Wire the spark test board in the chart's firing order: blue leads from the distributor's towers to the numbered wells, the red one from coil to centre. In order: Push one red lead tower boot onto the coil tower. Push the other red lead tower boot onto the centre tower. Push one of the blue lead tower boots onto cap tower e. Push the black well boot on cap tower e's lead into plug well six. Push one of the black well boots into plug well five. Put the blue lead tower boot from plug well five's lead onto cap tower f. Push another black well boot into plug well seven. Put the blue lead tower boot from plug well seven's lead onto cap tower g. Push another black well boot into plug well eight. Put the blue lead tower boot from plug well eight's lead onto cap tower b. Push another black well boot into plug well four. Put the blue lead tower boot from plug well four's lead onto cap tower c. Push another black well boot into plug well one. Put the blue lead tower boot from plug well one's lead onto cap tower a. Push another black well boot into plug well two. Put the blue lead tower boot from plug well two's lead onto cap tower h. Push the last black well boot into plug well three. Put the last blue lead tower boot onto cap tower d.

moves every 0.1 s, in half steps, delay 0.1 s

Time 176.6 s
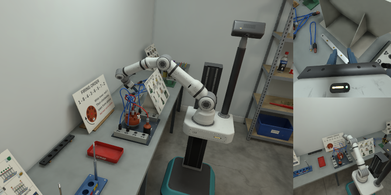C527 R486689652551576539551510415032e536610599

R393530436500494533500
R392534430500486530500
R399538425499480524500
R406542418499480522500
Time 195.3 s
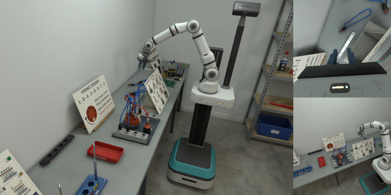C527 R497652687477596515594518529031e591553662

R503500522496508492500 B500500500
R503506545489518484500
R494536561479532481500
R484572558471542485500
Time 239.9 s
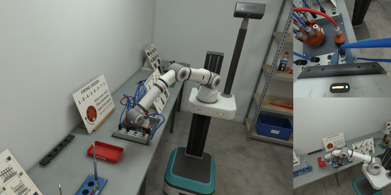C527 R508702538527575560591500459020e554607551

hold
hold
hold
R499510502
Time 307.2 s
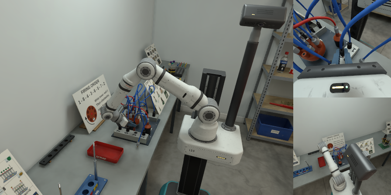C527 R494701541570561538547501412013e506590510

hold
hold
hold
R500498500
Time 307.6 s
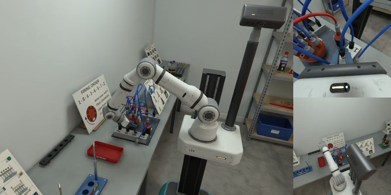C527 R494702542569562537546501411018e506590510

hold
hold
hold
R506510502499500502500
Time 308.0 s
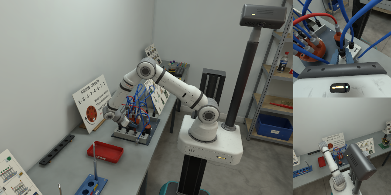C527 R494702542569562537546501411020e507590510

R512518504
R512520504497500500500
R503514502
R500514500
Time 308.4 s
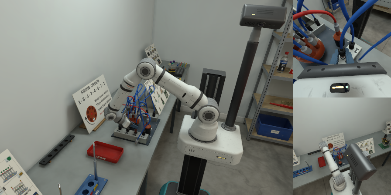C527 R496705543569563536546500411020e506591511

R500514500
hold
hold
hold
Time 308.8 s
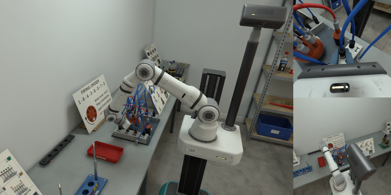C527 R496707543569563536546500411020e505592511

R500508500
R498518499
R498522499
R500524500
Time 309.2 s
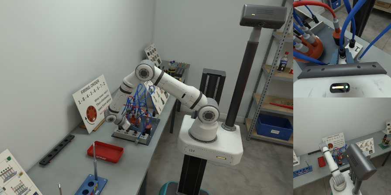C527 R496709543569563536546500411020e504595511

R501526498
R503530500
R504536501
R506532502
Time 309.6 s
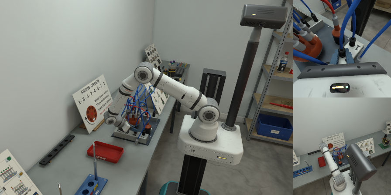C527 R496713543569562537547501412020e503598512

R506524502
R506522502
R504512501
R501500498
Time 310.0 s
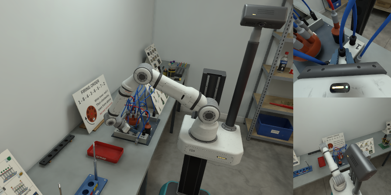C527 R496714543569562537547500412020e502598512

R501498498
hold
hold
R500498500500500500510
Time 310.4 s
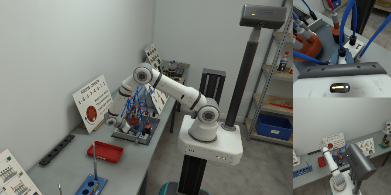C527 R496714543569563537546501411020e503597512

R498498499500500500509
R497496498
R492494494
R483486489
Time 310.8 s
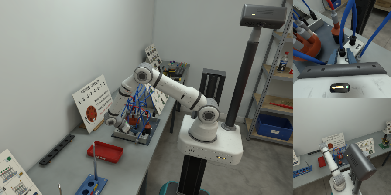C527 R496713542569563537546501411029e503597511

R475478483498500503500
R469476464486498509500
R467478445472496517500
R464480425459494527500
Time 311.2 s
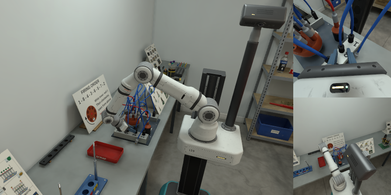C527 R490709537566568533547497412029e505592508

R462480411452492534500
R460478404451488538500
R458476400453486542500
R458476397458484546500
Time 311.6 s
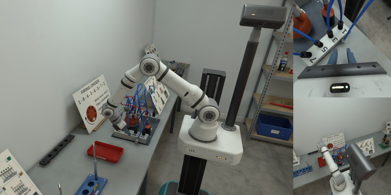C527 R482705519546588512556482419029e513578504

R459478396460484550500
R463480394463482552500
R467484395469482554500
R481496400480480555500
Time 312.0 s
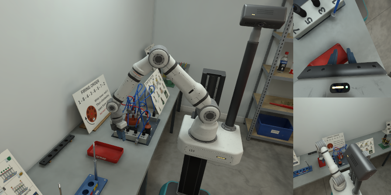C527 R474701498513599491572484432029e523567499

R497512412493480555500
R518530446512482550500
R535538481528486539500
R532532501526490525500
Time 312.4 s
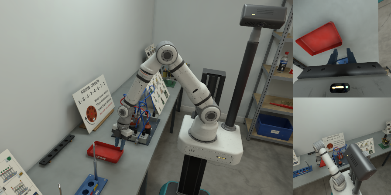C527 R475704483479597491581512443029e528563490

R521518509519494512500
R515512517515498504500
R518510519517500501500
R516510515517498501500
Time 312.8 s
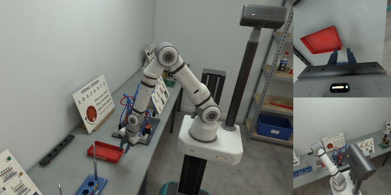C527 R479708485471596503582527449029e527564487

R515510514516498499500
R513512515514498501500
R515510517514498501500
R515510517516498502500
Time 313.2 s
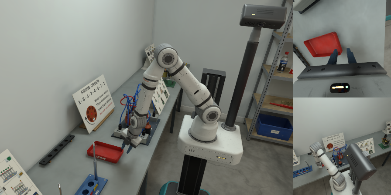C527 R482710488470595513582533453029e526565484

R522514534530496500500
R532520560551494496500
R537520576564494489500
R535514579569496482500
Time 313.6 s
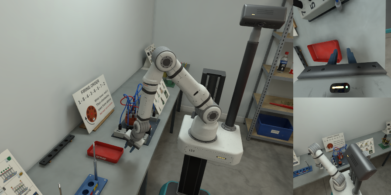C527 R488713497471589536584542466029e521571478

R530510573567500478500
R528508562563502473500
R524506548556504472500
R522504537546506472500
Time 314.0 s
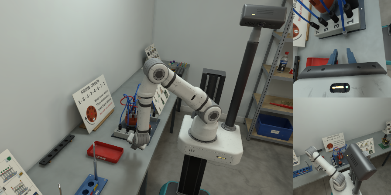C527 R494715511484568572591538485029e512585471

R520506530534506478500
R517508528523504483500
R510508520513502490500
R504504508505502496500
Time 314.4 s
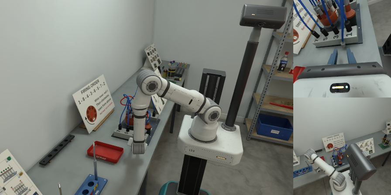C527 R497717517495552585596527489029e507594469

R502500501
hold
R499500502
R497508518
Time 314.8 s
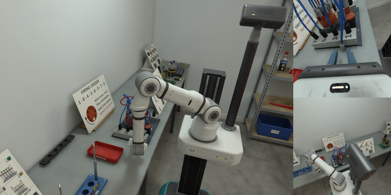C527 R498717518496551586596527489029e507594469

R495520539502500501500
R495526549
R496524545
R497516530
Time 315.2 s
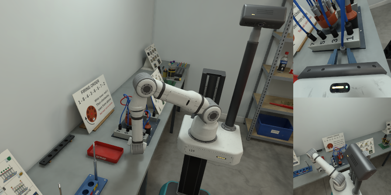C527 R497721526496550586596527489029e503599475

R500512520
R499506512
hold
R501502506
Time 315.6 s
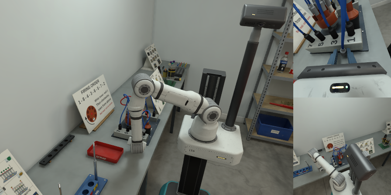C527 R497723528496550586595527488030e502600478

R501502506500498500471
hold
hold
hold
hold
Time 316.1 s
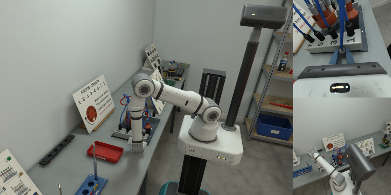C527 R497723528496550586596527489018e502600478

hold
hold
hold
R487482497499502502500
R473462492499506504500
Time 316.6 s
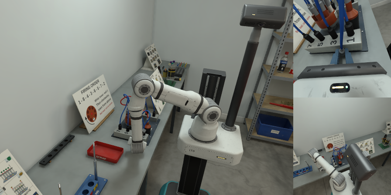C527 R496722528496551586595528488017e502599478

R449448491498514506500
R428446495497520508500
R405444506493526510500
R399444514489528512500
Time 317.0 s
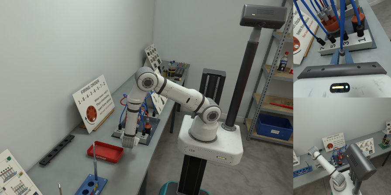C527 R483711528505553585591532475017e506591481

R397442522487528513500
R400444532487528513500
R404446550489528512500
R413454567492530511500
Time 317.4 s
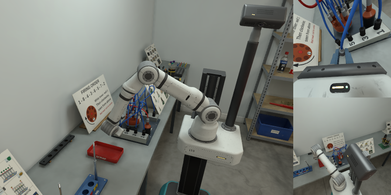C527 R462699534516561577581536454017e507588491

R429464587496532509500
R445476602498534506500
R469486613499536502500
R495494619501538496500
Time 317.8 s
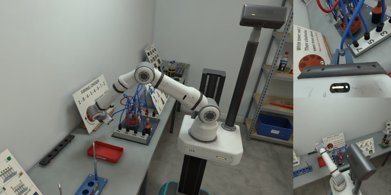C527 R451694554532564570566538435017e503596505

R528500612498540486500
R557502596493542477500
R577500561483540469500
R583494526477534465500
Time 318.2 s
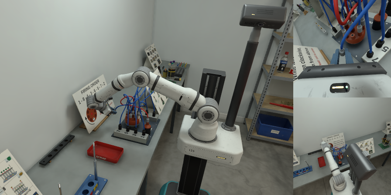C527 R461694573559561553549526416017e501607521

R574490499474526468500
R561490489476522472500
R549490492482516481500
R540494498487510487500
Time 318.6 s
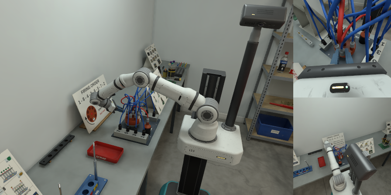C527 R474692573577555533537503407017e502609527

R526498499
hold
hold
hold
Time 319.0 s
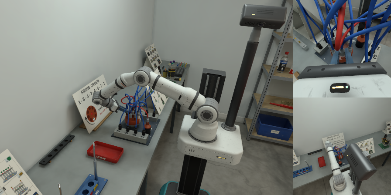C527 R477692572579554530536499407017e503608528

R508508503
R514516505
R511518506501500498500
R503516502
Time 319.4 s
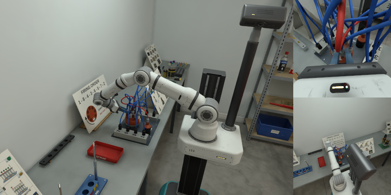C527 R479695573579553530536500407017e503609529

R500514500
R501514498
hold
hold
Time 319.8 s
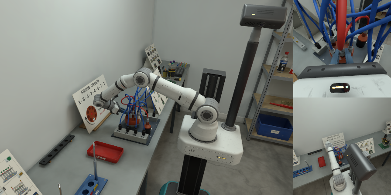C527 R479697573579553530536500407017e502610529

R499506502
hold
hold
R500514500
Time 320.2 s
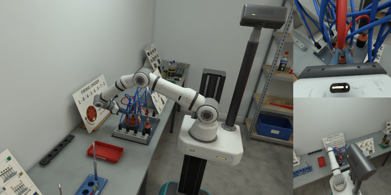C527 R479697573580552530536500407017e502611529

R502524501
R503530500
R504534501
R504532501
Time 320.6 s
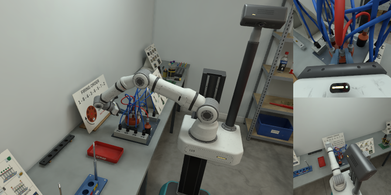C527 R479699573580552531536500407018e501613529

R504524501
R502514501
R500502500
R500498500
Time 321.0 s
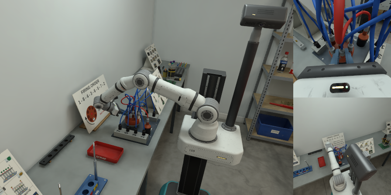C527 R479699573580552531536500407017e502613529

hold
hold
hold
R498498499500500500510
R498498499500500500509
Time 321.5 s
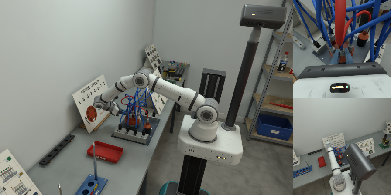C527 R479699573579553530536500407017e502612529

hold
hold
hold
R498498499
R494496495
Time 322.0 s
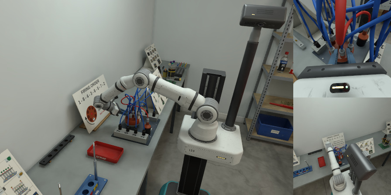C527 R479699573579553530536500407026e502612529

R482488491
R470480487
R458472483
R450466480
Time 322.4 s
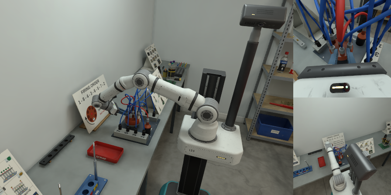C527 R474696571579553530536500407026e500614527

R441460478
R437456480499500502500
R438450493500496510500
R444440510504492518500
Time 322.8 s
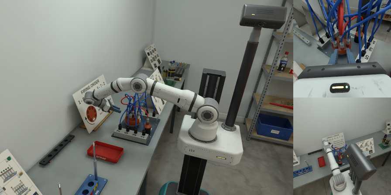C527 R462688567579554530536500407026e498620523

R456422532505488526500
R468408546504486528500
R496396552503488520500
R528398549501490508500
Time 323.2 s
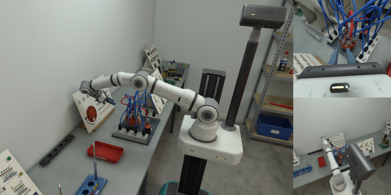C527 R454671574565566538543509410026e502606524

R557404544501494496500
R576410538500500487500
R586420533499506482500
R587428528497512480500
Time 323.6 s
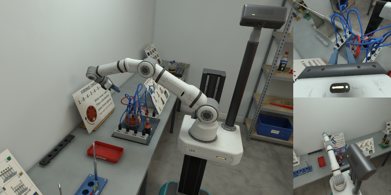C527 R466652582567563539545508411026e512589527

R578440519497514480500
R565448517498514483500
R544456511500510487500
R526462509499506492500
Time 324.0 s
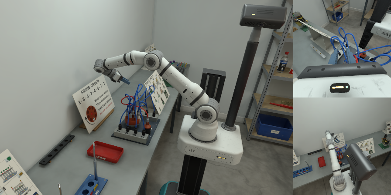C527 R481640587577555532538501407026e517582530

R512476504
hold
hold
hold
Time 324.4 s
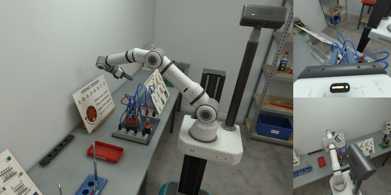C527 R483636587579553530536500407026e518582530

hold
hold
hold
hold
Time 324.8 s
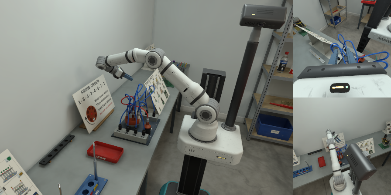C527 R483636587579553530536500407026e518582530

hold
hold
hold
hold
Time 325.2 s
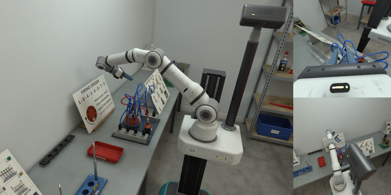C527 R483636587579553530536500407026e518582530

done
